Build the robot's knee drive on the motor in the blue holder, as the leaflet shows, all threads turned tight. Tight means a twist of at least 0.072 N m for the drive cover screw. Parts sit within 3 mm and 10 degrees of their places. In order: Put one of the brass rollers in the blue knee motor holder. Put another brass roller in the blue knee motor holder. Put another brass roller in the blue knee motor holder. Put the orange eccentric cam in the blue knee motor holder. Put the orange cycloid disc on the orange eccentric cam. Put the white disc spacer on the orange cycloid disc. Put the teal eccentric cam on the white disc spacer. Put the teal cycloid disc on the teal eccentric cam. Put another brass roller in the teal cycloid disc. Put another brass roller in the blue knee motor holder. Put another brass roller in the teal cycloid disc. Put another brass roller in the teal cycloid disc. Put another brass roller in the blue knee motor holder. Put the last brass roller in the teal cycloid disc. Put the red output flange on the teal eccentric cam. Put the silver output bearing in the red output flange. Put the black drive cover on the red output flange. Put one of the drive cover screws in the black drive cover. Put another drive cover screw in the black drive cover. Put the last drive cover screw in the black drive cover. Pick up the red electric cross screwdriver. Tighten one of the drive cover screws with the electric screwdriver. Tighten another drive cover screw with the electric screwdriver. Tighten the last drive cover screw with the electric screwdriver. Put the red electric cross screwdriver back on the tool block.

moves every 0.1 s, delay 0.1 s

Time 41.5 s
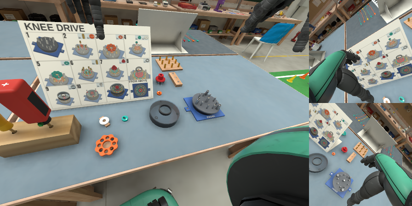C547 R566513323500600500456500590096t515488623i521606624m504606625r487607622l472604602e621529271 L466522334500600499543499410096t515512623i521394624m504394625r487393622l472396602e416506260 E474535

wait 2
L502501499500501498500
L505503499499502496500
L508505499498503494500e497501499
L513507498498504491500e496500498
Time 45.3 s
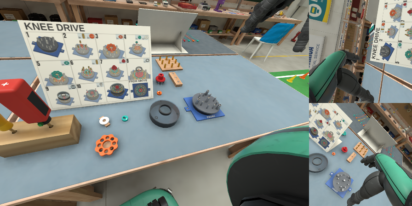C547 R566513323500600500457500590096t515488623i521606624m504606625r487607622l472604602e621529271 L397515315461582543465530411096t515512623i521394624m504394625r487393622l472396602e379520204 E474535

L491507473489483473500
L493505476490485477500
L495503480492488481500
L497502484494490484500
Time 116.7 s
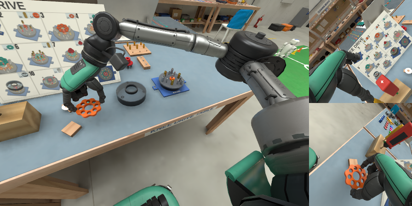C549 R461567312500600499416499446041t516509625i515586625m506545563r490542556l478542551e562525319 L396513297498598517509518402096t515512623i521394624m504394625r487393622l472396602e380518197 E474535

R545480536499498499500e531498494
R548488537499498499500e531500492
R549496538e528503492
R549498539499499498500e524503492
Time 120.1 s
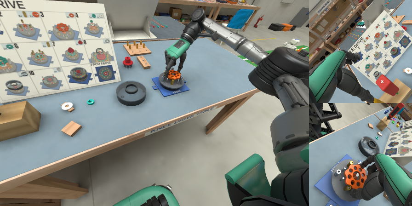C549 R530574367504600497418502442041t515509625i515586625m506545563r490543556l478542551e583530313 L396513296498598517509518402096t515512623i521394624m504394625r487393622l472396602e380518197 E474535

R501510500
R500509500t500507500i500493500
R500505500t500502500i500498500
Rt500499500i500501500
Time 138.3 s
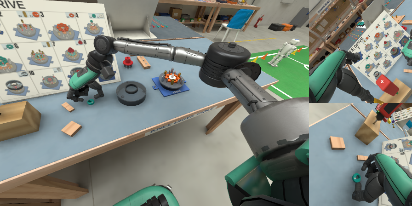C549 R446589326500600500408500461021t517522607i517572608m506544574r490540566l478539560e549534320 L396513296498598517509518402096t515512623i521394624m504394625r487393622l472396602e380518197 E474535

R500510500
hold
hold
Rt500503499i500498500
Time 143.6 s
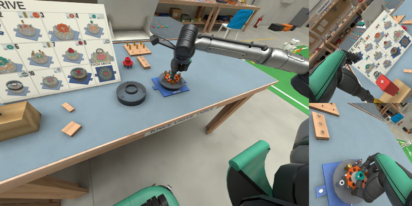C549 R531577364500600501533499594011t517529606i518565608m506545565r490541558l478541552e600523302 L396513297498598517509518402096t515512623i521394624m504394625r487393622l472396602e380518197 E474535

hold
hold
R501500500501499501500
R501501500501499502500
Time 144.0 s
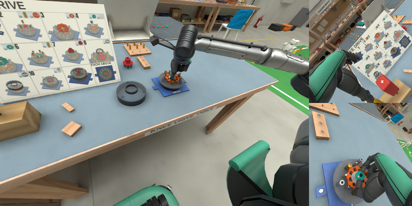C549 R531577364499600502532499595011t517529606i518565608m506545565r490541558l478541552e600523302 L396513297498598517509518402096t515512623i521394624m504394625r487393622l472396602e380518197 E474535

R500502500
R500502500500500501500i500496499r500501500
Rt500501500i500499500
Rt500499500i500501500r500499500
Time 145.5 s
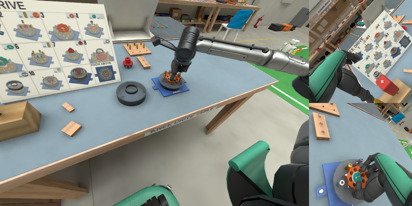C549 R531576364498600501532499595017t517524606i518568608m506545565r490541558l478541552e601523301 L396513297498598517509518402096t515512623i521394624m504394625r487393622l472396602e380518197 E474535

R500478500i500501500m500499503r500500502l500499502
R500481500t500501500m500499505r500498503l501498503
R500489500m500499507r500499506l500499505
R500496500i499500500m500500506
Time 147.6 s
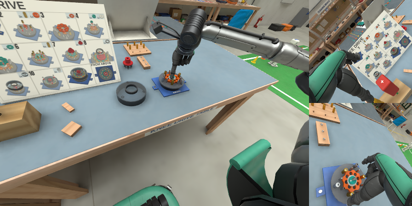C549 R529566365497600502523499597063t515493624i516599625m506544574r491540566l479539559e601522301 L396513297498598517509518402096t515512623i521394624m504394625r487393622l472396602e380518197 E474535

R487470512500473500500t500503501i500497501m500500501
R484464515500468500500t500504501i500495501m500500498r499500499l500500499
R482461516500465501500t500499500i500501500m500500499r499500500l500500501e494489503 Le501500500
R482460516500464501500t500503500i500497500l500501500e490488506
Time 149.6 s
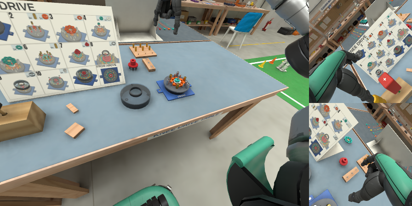C548 R513531379497600498425499566057t515497624i515596626m506544574r490540566l478539559e588512309 L396513296498598518509518402096t515512623i521394624m504394625r487393622l472396602e380518198 E474535

B531472554
B535470560
B537468564
B538467564
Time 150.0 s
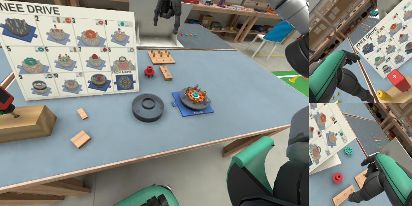C549 R513531379497600498425499566057t515497625i515596626m506544574r490540566l478539559e589512304 L396513296498598518509518402096t515512623i521394624m504394625r487393622l472396602e379517198 E474535

B537468563
B534470560
B531472554
B527476546
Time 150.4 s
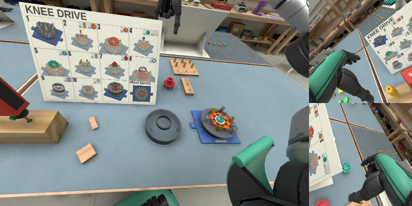C549 R513531379497600498425499566057t515497625i515596626m506544574r490540566l478539559e589512305 L396513296498598517509518402096t515512623i521394624m504394625r487393622l472396602e379517198 E474535

B521481537
B515486526
B508492515
hold
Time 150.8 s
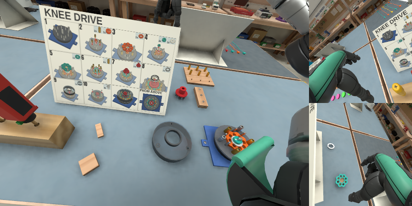C549 R513531379497600498425499566057t515497625i515596625m506544574r490540566l478539559e588512307 L396513297498598517509517402096t515512623i521394624m504394625r487393622l472396602e380517197 E474535

hold
hold
hold
hold
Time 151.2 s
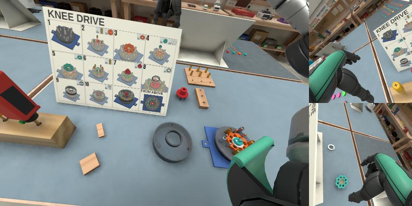C549 R513531379497600498425499566057t515497625i515596625m506544574r490540566l478539559e588512308 L396513297498598518509518402096t515512623i521394624m504394625r487393622l472396602e380517197 E474535

R501508504500495500500
R501517507500489500500
R503530513500482500500
R506540518501477500500
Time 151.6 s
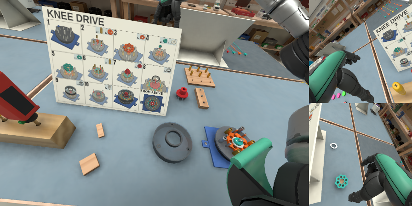C549 R515541384498600498413500550057t515497625i515596626m506544574r490540566l478539559e586515310 L396513297498598518509518402096t515512623i521394624m504394625r487393622l472396602e380517197 E474535

R506548520501474500500
R503551518501474500500
R493553512501474500500e470517514
R482552505501477500500
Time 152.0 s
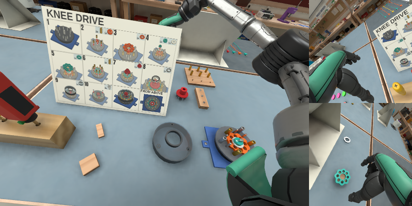C549 R515560390499600498402499518057t515497624i515596626m506544574r490540566l478539559e576523316 L396513296498598517509518402096t515512623i521394624m504394625r487393622l472396602e380517197 E474535

R476544497501490499500
R477536492502502499500
R485526492502506500500
R492518494501504500500
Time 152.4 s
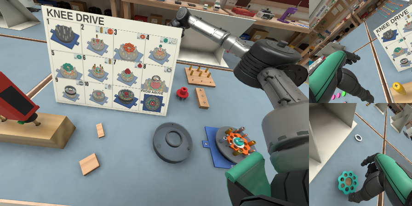C549 R505578388500600500401500513057t515497624i515596626m506544574r490540566l478539559e573529317 L396513296498598517509518402096t515512623i521394624m504394625r487393622l472396602e380517197 E474535

R497509498500502500500
hold
hold
hold
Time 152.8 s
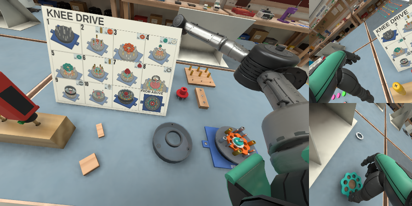C549 R505579387500600500401500514057t515497624i515596625m506544574r490540566l478539559e573530317 L396513296498598517509518402096t515512623i521394624m504394625r487393622l472396602e380517197 E474535

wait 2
R503498499500496500500
R506496498500491500500
R508495498500486501500
R509495498500484501500
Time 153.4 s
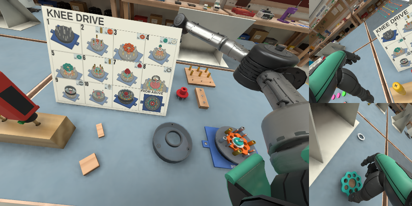C549 R506578387500600500400500505057t515497624i515596625m506544574r490540566l478539559e572531317 L396513296498598517509518402096t515512623i521394624m504394625r487393622l472396602e380517197 E474535

R507500498500488500500
R503506499500494499500
R501505500
hold
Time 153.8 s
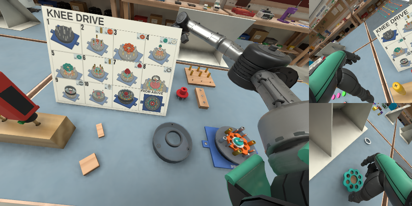C549 R509579387500600500400500490057t515497624i515596625m506544574r490540566l478539559e569532318 L396513296498598517509518402096t515512623i521394624m504394625r487393622l472396602e380517197 E474535

hold
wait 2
R500502500
R500505500
R500511500e499501500
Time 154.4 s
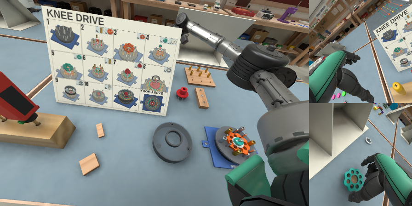C549 R509580387500600500400500491057t515497624i515596625m506544574r490540566l478539559e569532318 L396513296498598517509518402096t515512623i521394624m504394625r487393622l472396602e380517197 E474535

R500515500
R500511500
hold
hold
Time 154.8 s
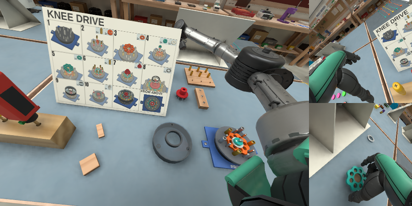C549 R509585387500600500400500491057t515497624i515596625m506544574r490540566l478539559e569533318 L396513297498598517509518402096t515512623i521394624m504394625r487393622l472396602e380517197 E474535

Rt500502500i500497500
Rt500505500i500495500
hold
Rt500504500i500496500
Rt500504500i500495500
Rt500504500
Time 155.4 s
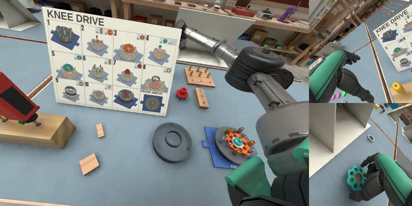C549 R509585387500600500400500491047t515504625i516589625m506544574r490540566l478539559e569533318 L396513297498598517509518402096t515512623i521394624m504394625r487393622l472396602e380517197 E474535

Rt500504500i500495500
Rt500502500i500497500
Rt500506500i500493500m500500498r500500498l501500498
Rt500509500i500492500m500500497r500500497
Rt500510500i500491500m500500497l501500497
Rt500510500i500490500m500500497r500500497
Rm500500497r500500497l501500498
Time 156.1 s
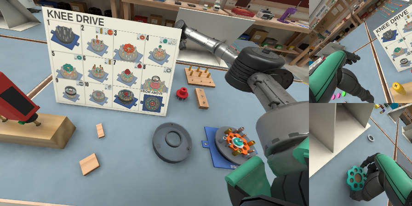C549 R509585387500600500400500491045t515505624i515587625m506544570r490540562l479539556e569533318 L396513297498598517509518402096t515512623i521394624m504394625r487393622l472396602e380517197 E474535

Rm500500497l500500498
Rm500500497r500500497l500500498
hold
Rm500500497r500501497l500501498
R499499499
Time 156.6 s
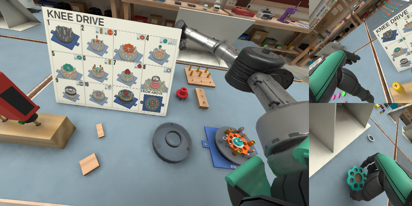C549 R509585387500600500400500491045t515505624i515587625m506544566r490540559l479540554e569533318 L396513297498598517509518402096t515512623i521394624m504394625r487393622l472396602e380517197 E474535

Rm500500497r500501498l500501498
hold
hold
R500494500m500501499r500501499l500501499
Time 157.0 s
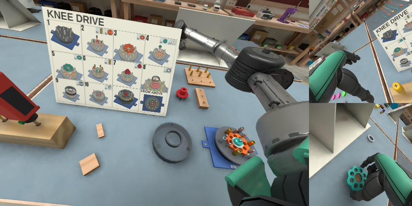C549 R509585387500600500400500491045t515505624i515587625m506544564r490541557l478541552e569533318 L396513297498598517509518402096t515512623i521394624m504394625r487393622l472396602e380517197 E474535

R503488498500499500500
R515484488500494500500
R530484477500490500500i501490500r499501499
R542482468500486501500
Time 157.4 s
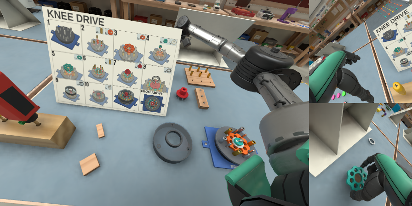C549 R515579382500600500401500483046t515505624i515587625m506545563r490542556l478542551e577531316 L396513297498598517509517402096t515512623i521394624m504394625r487393622l472396602e380517197 E474535

R548480463499484501500e544493481
R546480459499483500500e542492477
R542481455499483499500e539496475
R535482449499484499500e538497471
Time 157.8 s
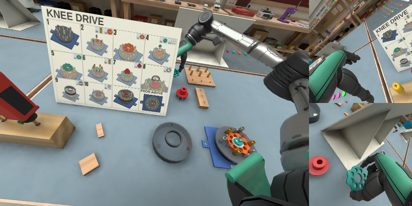C549 R536570362500600501410501457046t515505624i515587625m506545563r490542556l478542551e596529306 L396513297498598517509518402096t515512623i521394624m504394625r487393622l472396602e380517197 E474535

R528483444498485500500e536498468
R520483441498484500500
R513484441499482500500
R497484442499478499500
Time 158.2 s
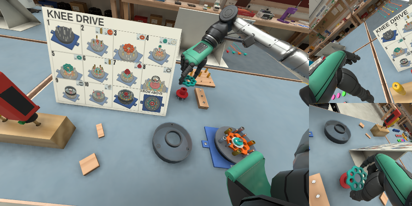C549 R543564340500600501421500439046t515505624i515587625m506545563r490542556l478542551e609529293 L396513297498598517509518402096t515512623i521394624m504394625r487393622l472396602e380517197 E474535

R482484444498475499500
R470485448498474500500
R462488454498474500500
R455494466499478500500e473494529
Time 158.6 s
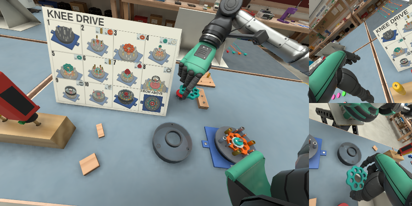C549 R532558318501600500448500414046t515505624i515587625m506545563r490542556l478542551e607528295 L396513297498598517509517402096t515512623i521394624m504394625r487393622l472396602e380517197 E474535

R453499478499483500500e466493532
R461500487499488500500e470495526
R473500492499492500500
R487500495
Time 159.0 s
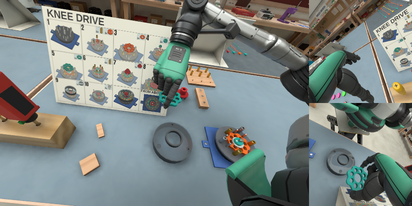C549 R516558311502600499466500406046t515505624i515587625m506545563r490542556l478542551e595525306 L396513296498598517509517402096t515512623i521394624m504394625r487393622l472396602e380517197 E474535

R496500498500499501500
hold
hold
B500500501
